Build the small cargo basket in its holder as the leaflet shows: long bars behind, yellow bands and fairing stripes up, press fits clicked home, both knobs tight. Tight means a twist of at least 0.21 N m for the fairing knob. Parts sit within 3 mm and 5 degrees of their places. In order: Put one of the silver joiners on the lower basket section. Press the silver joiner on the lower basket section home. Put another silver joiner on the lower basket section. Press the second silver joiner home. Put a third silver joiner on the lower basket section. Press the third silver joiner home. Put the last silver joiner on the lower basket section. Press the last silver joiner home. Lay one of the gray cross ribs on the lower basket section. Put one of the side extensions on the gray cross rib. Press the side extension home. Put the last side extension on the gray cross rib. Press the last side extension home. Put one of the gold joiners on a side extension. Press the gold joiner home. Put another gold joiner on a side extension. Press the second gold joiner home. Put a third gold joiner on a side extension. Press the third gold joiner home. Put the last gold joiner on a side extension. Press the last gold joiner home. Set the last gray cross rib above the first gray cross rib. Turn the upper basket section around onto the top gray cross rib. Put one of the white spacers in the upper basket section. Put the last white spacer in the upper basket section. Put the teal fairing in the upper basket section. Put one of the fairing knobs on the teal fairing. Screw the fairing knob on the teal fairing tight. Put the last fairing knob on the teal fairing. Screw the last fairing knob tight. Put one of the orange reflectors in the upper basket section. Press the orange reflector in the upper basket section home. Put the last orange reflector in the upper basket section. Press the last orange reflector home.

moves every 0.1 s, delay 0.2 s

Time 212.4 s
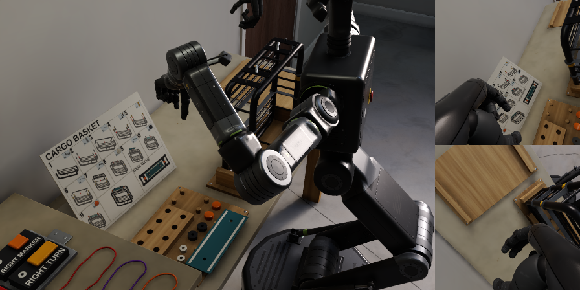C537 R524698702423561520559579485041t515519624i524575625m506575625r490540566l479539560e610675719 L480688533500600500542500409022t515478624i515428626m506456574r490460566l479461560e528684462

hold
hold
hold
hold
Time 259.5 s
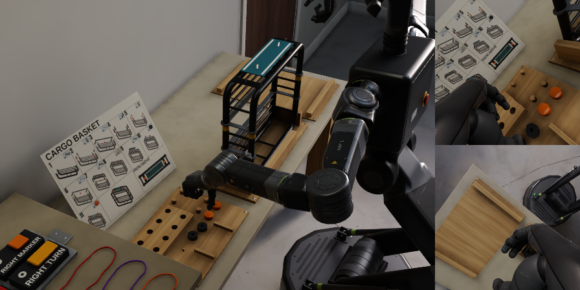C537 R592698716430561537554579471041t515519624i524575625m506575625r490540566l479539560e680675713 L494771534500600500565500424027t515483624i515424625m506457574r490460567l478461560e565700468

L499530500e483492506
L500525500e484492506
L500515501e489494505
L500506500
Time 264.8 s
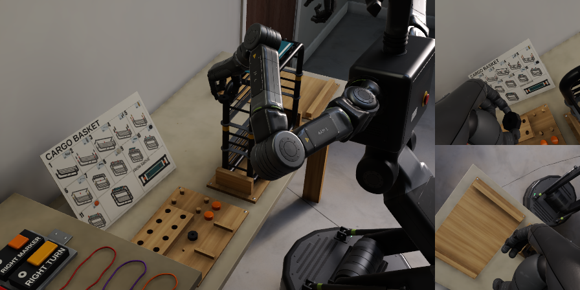C537 R592699717430561537554579471041t515519624i524575625m506575625r490540566l479539560e680675713 L511692566499600501595501469014t515474624i515434626m507455563r490457556l478458551e532681492

L527494552500488499500e487450550
L527498551500488500500e497446550
L528499552500489500500e504445552
L528500551500489500500e513444553
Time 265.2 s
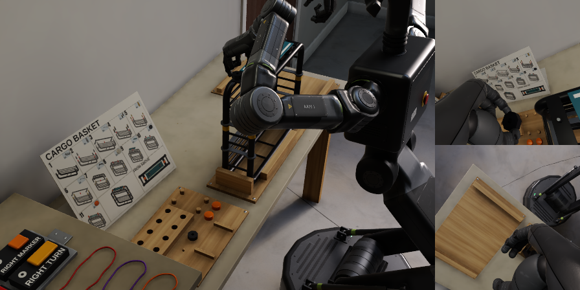C537 R592699717430561537554579471041t515519624i524575625m506575625r490540566l479539560e680675713 L521687586500600500599500486014t515474624i515434626m507455563r490457556l478458551e526662513

L527499551501489500500e521445555
L527499551501488500500t500488498e523454559
L527499551501488500500e518471564
L527500551501489500500e515483566
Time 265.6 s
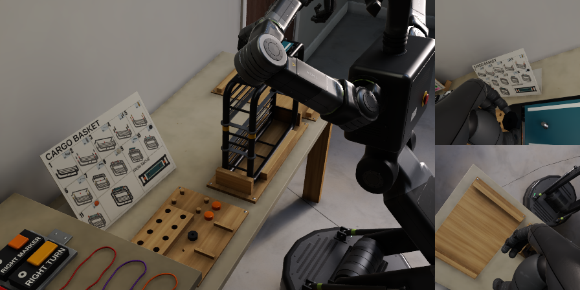C537 R592699717430561537554579471041t515519624i524575625m506575625r490540566l479539560e680675713 L532687606500600499600500501014t515474624i515434626m507455563r490457556l478458551e533641535

L527500551501489499500e518488565
L526500550500489499500
L526501548500490500500
L526502547501492500500
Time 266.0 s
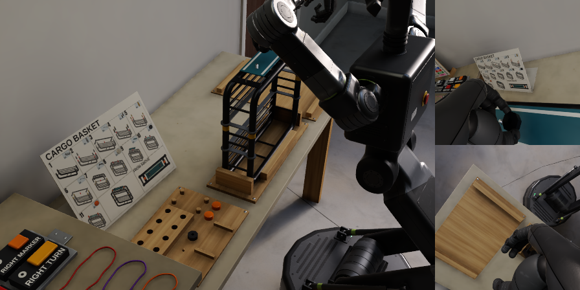C537 R592699717430561537554579471041t515519624i524575625m506575625r490540566l479539560e680675713 L543687627500600500598500518014t515474625i515434626m507455563r490457556l478458551e541635561

L523504541501494500500
L516506530501496500500
L510506518
hold
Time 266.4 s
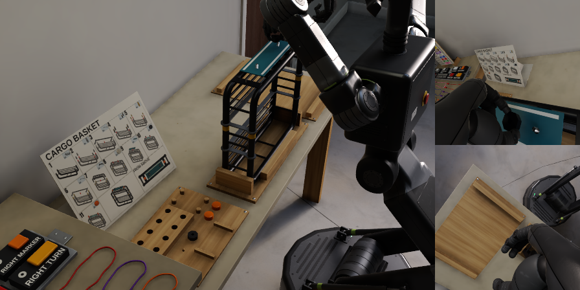C537 R592699717430561537554579471041t515519624i524575625m506575625r490540566l479539560e680675713 L553689645500600499596500528014t515474625i515434626m507455563r490457556l478458551e550637580

hold
hold
hold
hold
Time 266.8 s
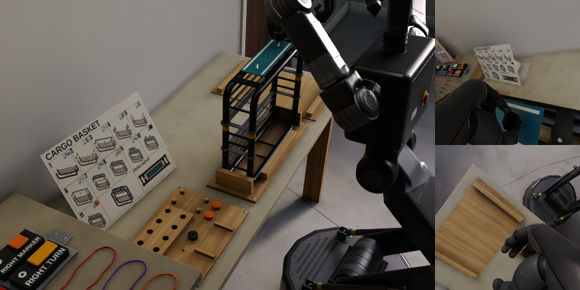C537 R592699717430561537554579471041t515519624i524575625m506575625r490540566l479539560e680675713 L555690648500600500596500529014t515474625i515434626m507455563r490457556l478458551e550637582

hold
L500499498
L500499497
hold
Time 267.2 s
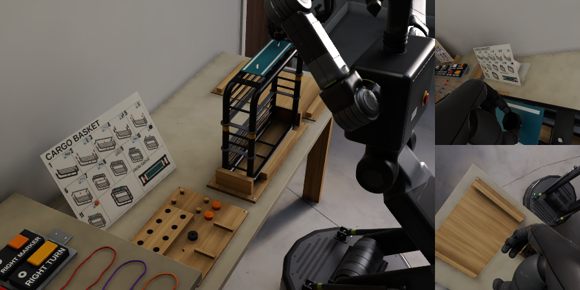C537 R592699717430561537554579471041t515519624i524575625m506575625r490540566l479539560e680675713 L555690648500600500596500529014t515474625i515434626m507455563r490457556l478458551e550637582

hold
hold
L500503499
L499506499501500500500
